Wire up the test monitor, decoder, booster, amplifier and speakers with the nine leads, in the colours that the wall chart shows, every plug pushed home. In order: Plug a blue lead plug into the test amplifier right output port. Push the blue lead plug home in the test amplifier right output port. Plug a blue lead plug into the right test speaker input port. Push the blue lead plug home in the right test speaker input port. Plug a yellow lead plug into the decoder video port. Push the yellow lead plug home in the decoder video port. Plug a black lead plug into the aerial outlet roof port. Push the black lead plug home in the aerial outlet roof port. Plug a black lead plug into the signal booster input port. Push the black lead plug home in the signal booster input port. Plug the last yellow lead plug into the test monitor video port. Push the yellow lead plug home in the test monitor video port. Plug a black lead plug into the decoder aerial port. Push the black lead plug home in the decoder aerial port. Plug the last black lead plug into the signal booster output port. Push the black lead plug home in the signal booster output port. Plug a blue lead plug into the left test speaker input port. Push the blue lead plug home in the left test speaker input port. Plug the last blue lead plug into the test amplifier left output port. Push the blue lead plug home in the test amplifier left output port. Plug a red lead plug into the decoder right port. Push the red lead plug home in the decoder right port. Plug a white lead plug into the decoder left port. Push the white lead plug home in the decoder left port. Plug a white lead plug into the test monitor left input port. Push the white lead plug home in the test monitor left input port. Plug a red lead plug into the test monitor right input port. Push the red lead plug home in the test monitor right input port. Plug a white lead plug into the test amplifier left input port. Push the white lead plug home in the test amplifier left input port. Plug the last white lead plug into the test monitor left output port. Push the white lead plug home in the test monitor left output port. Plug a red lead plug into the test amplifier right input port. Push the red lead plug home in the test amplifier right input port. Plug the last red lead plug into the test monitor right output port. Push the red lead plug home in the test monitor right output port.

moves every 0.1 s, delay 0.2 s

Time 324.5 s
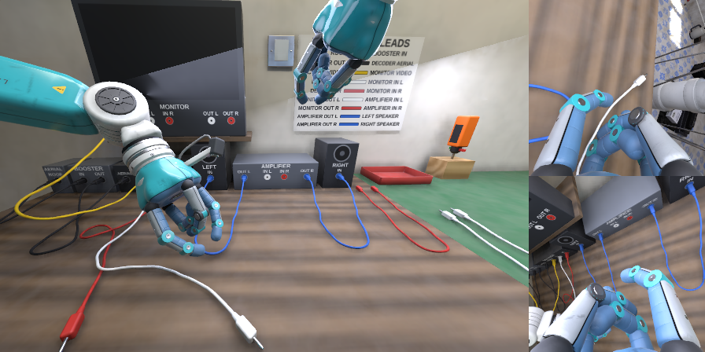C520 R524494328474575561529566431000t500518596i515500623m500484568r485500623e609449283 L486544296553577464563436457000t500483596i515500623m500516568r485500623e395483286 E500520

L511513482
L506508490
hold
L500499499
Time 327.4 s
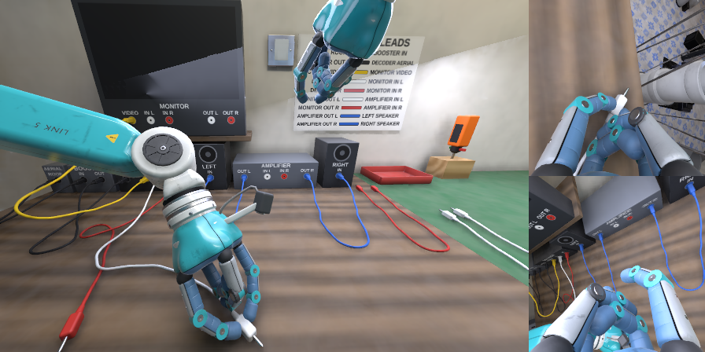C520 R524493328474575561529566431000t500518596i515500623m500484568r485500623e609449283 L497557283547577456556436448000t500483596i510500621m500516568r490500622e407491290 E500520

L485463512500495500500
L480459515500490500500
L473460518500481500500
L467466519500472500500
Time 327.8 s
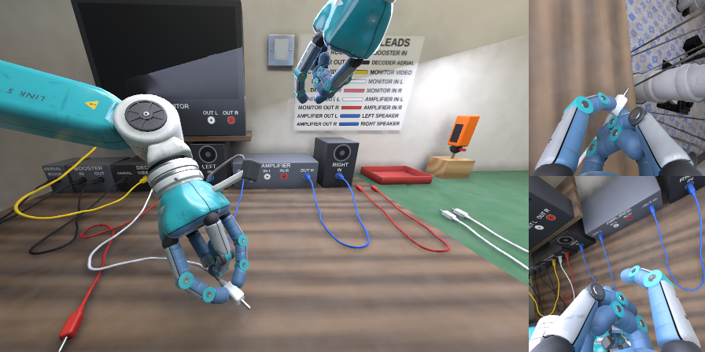C520 R524493328474575561529566431000t500518596i515500623m500484568r485500623e609449283 L492543288550577460560436452000t500482596i510500621m500516568r490500622e399483288 E500520

L462471520500468499500e456469468
L459475520500468500500
L459477521500469500500
L459478521500469500500
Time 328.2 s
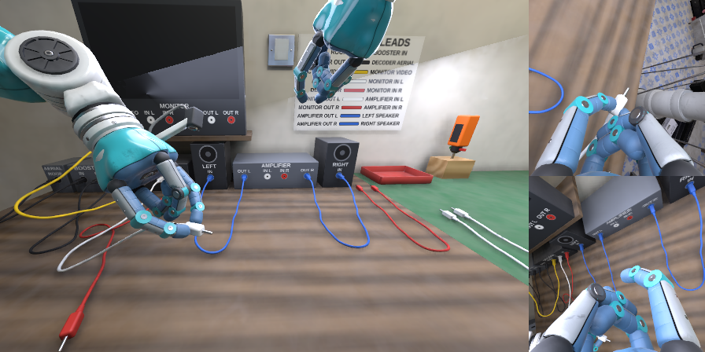C520 R524493328474575561529566431000t500518596i515500623m500484568r485500623e609449283 L476530298563577486575436483000t500483596i510500621m500516568r490500622e381469275 E500520

L459477521500468500500
L459477521500468500500
L459477521500468500500
L459478521500468500500
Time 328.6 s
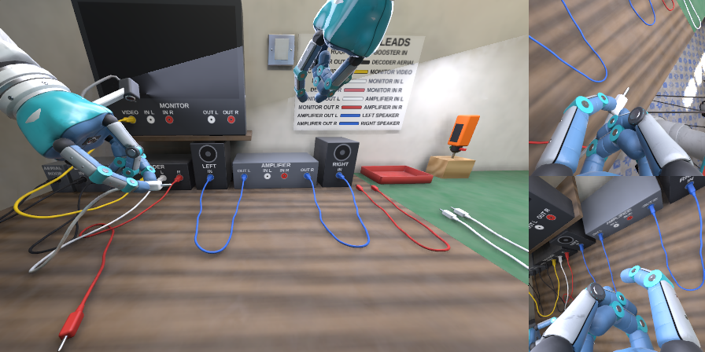C520 R524493328474575561529566431000t500518596i515500623m500484568r485500623e609449283 L459521308563576516574435519000t500482596i510500621m500516568r490500622e369460258 E500520

L460477521500469500500
L460477521500468500500
L460477522500468500500
L461478523500468500500e498490488
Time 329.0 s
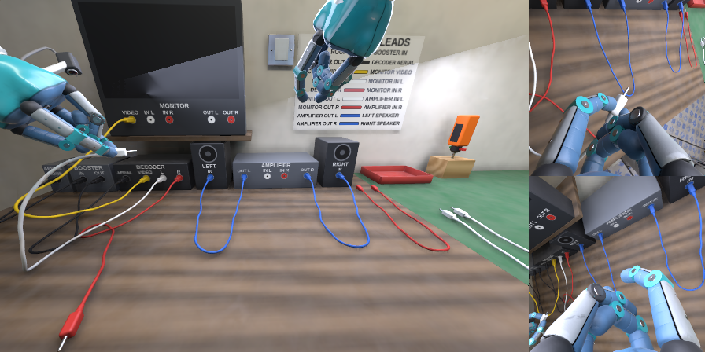C520 R524493328474575561529566431000t500518596i515500623m500484568r485500623e609449283 L441512318548576543557435550000t500482596i510500621m500517568r490500622e365454246 E500520

L465479528500468500500e502490499
L472483534500467500500
L486491542499467500500
L499497548500468500500
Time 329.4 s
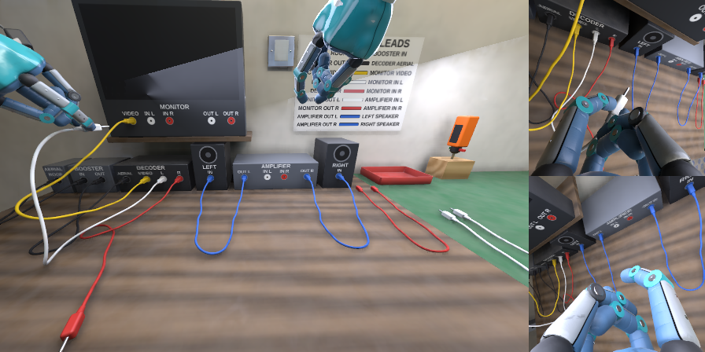C519 R524493328474575561529566431000t500518596i515500623m500484568r485500623e609449283 L425504330524576560528436571000t500483596i510500621m500516568r490500622e365451245 E500520

L508501550500472500500
L511502549500477500500
L509502543501486501500
L505502535e522505526
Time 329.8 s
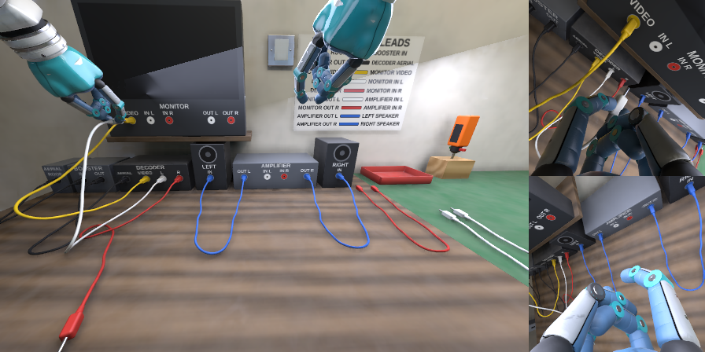C520 R524493328474575561529566431000t500518596i515500623m500484568r485500623e609449283 L425504352498577564497436577000t500482596i510500621m500516568r490500622e377453266 E500520

L502501525500499500500e515502516
L501499518
L501499509
L500499502
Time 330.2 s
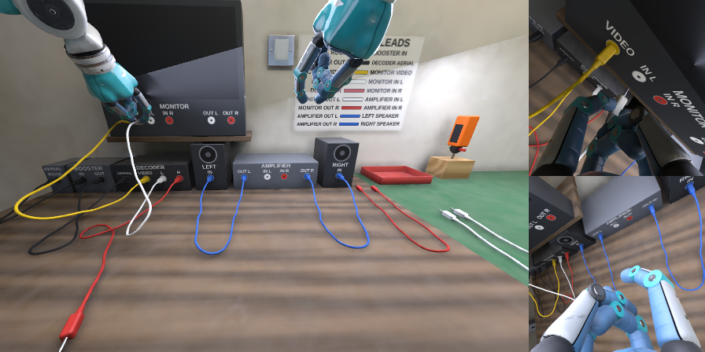C520 R524494328474575561529566431000t500518596i515500623m500484568r485500623e609449283 L427505364494577564493436577000t500483596i510500621m500516568r490500622e385454275 E500520

hold
hold
hold
hold
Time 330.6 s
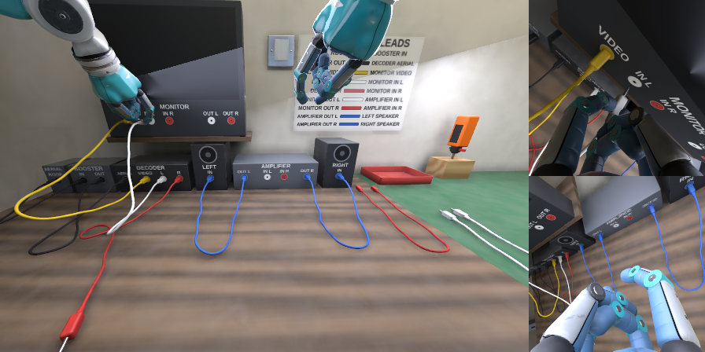C520 R524494328474575561529566431000t500518596i515500623m500484568r485500623e609449283 L427505365494577564493436576000t500482596i510500621m500516568r490500622e385454275 E500520

hold
hold
hold
hold
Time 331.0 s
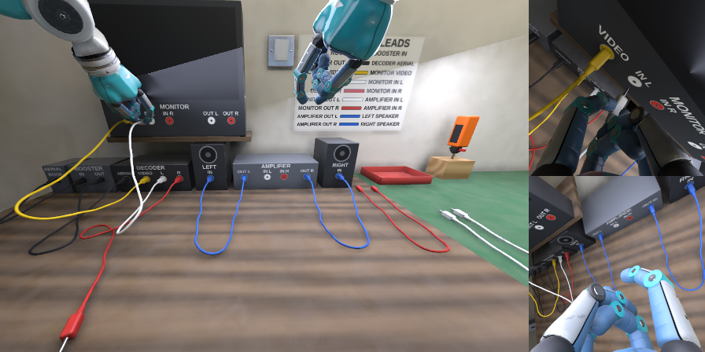C520 R524494328474575561529566431000t500518596i515500623m500484568r485500623e609449283 L427505365494577564493436576000t500482596i510500621m500517568r490500622e385454275 E500520

hold
hold
hold
hold
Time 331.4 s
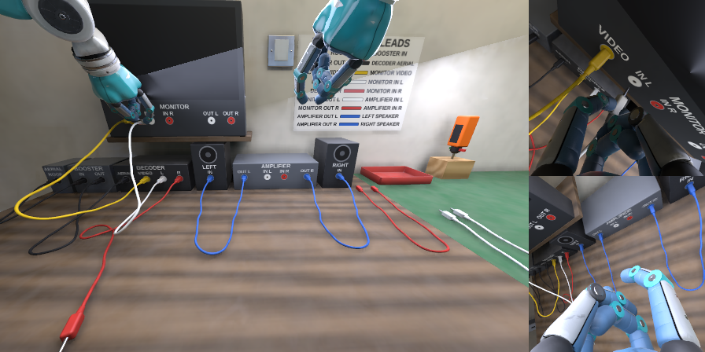C520 R524494328474575561529566431000t500518596i515500623m500484568r485500623e609449283 L427505365494577564493436577000t500483596i510500621m500516568r490500622e385454275 E500520

hold
hold
hold
hold
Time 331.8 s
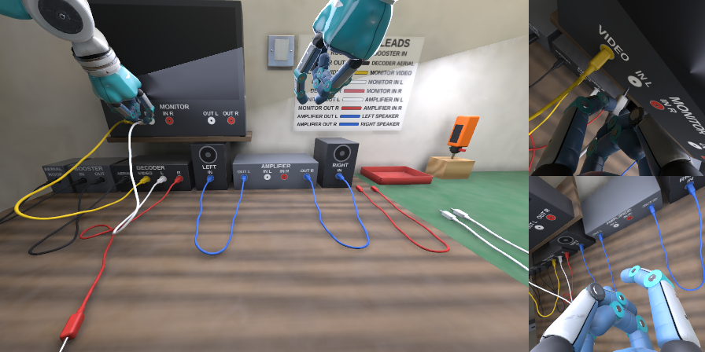C520 R524494328474575561529566431000t500518596i515500623m500484568r485500623e609449283 L427505365494577564493436576000t500482596i510500621m500516568r490500622e385454275 E500520

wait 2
L499498501500502500500
L499497503499504500500
L499497504499505500500
L500498504499505500500
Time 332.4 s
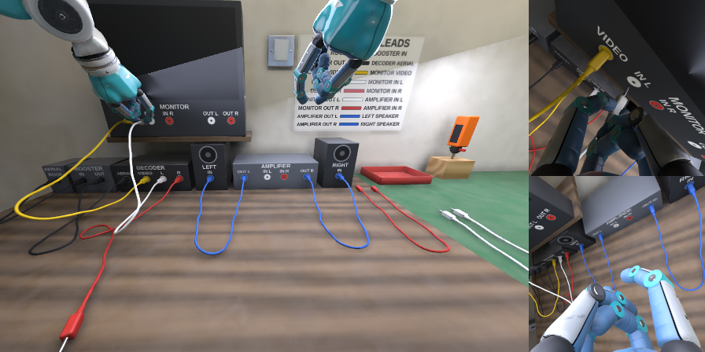C520 R524494328474575561529566431000t500518596i515500623m500484568r485500623e609449283 L426505366496577563495436577000t500483596i510500621m500516568r490500622e385455275 E500520

L500498504
L499498505500501500500
L500498504
L500499504
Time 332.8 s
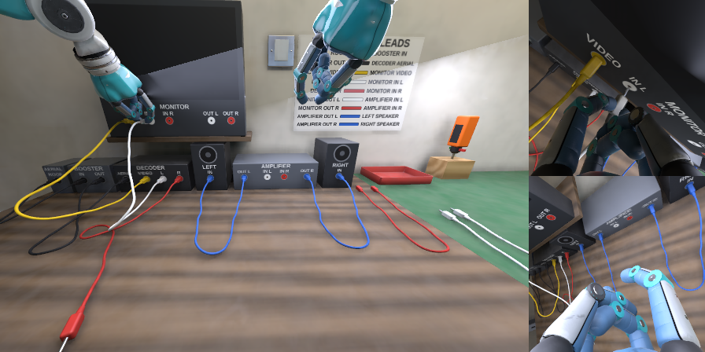C520 R524494328474575561529566431000t500518596i515500623m500484568r485500623e609449283 L426505368499578563499437578000t500482596i510500621m500516568r490500622e386455276 E500520

L499498504
L499499506
L500499507
L500500507
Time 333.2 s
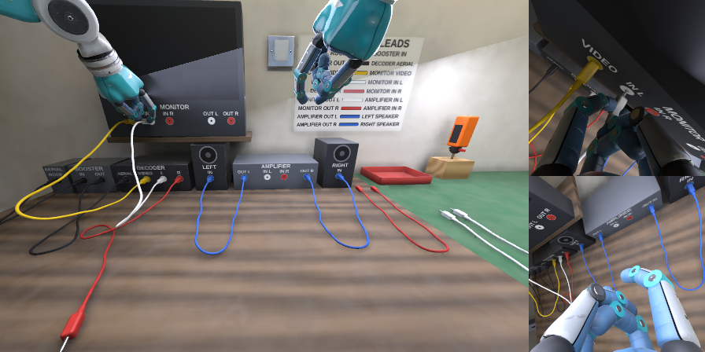C519 R524494328474575561529566431000t500518596i515500623m500484568r485500623e609449283 L426505370499578563499437578000t500483596i510500621m500516568r490500622e387456277 E500520

L499499505
hold
L499500502
L499499500
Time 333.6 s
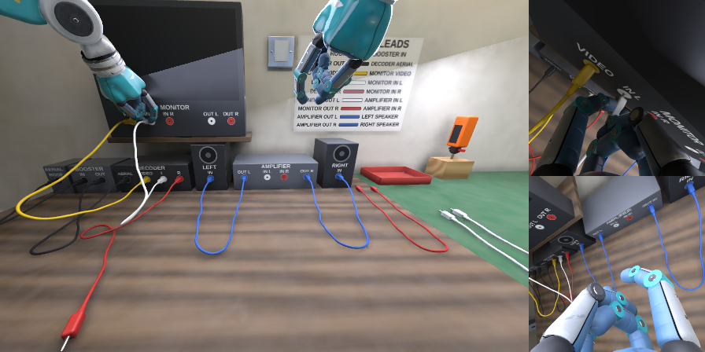C519 R524494328474575561529566431000t500518596i515500623m500484568r485500623e609449283 L426505371499578563499437578000t500482596i509500621m500516568r490500622e387456278 E500520

hold
hold
hold
hold
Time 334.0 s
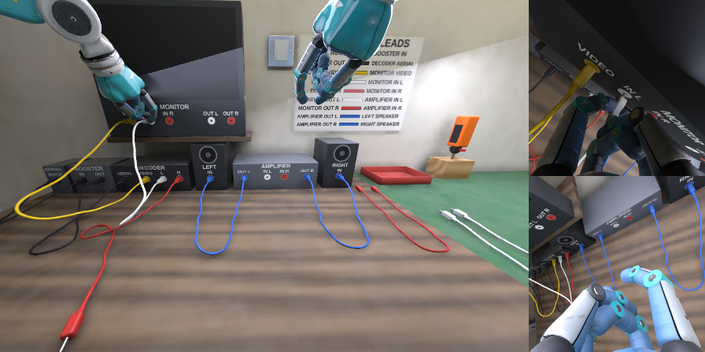C519 R524494328474575561529566431000t500518596i515500623m500484568r485500623e609449283 L426505370499578563499437578000t500482596i509500621m500517568r490500622e387456277 E500520

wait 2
Li509500499r493500500
Lr491500499
Li509500499r491500499
Li506500501r494500500
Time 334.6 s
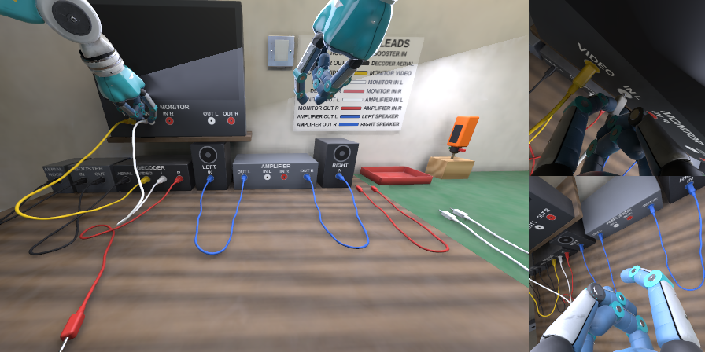C520 R524494328474575561529566431000t500518596i515500623m500484568r485500623e609449283 L426505371499578563499437578000t500482596i512500620m500516568r488500622e387456277 E500520

Li500500502r500500501
Li497500502r503500502
Li496500502
Lr503500501
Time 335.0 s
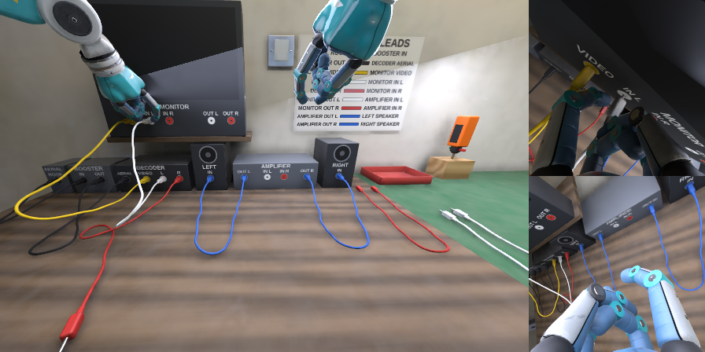C520 R524494328474575561529566431000t500518596i515500623m500484568r485500623e609449283 L426505371499578563499437578000t500482596i518500621m500516568r482500622e387456277 E500520

Li498500501
hold
hold
hold
L501500492501499500500
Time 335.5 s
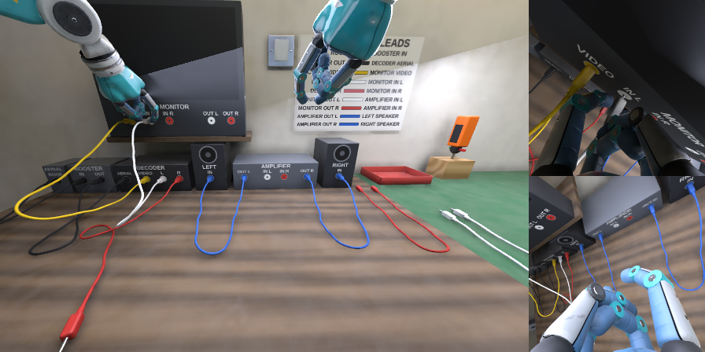C520 R524494328474575561529566431000t500518596i515500623m500484568r485500623e609449283 L426505371499578563499437578000t500483596i515500623m500516568r485500623e387456277 E500520

L501501487501498500500
L501502487501498500500
L500503491501498500500
L500502495
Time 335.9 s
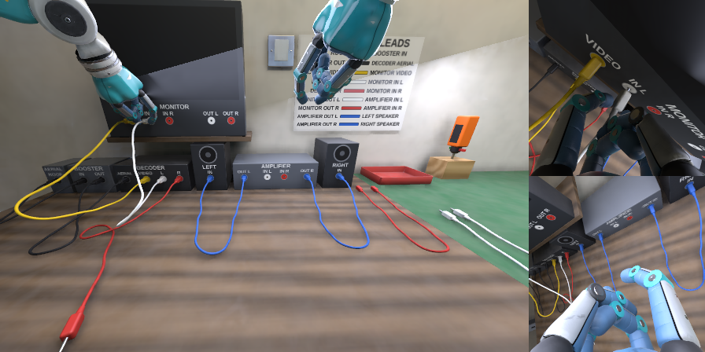C520 R524494328474575561529566431000t500518596i515500623m500484568r485500623e609449283 L427506367498577564497436577000t500482596i515500623m500516568r485500623e385456276 E500520

hold
hold
hold
Li490500499r510500499
Li482500490r518500490
